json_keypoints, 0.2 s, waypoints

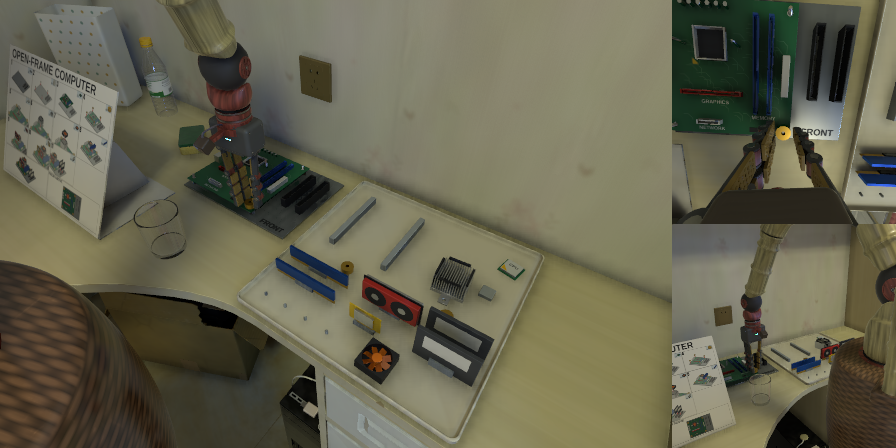R 592 -37 834, -1 0 -100, -24 -97 0, 29. Base. Camera -2 -407 1379, 70 21 -68, 29 -96 0
{"arm": {"points": [592.3, -37.0, 954.1, 597.4, -13.5, 834.1, 585.9, -60.7, 834.2]}, "base": [0.0, 0.0, 0.000]}

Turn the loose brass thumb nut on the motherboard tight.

{"arm": {"points": [592.9, -37.0, 954.4, 585.0, -14.3, 834.4, 599.5, -60.7, 834.5]}, "base": [0.1, 0.0, 0.000]}
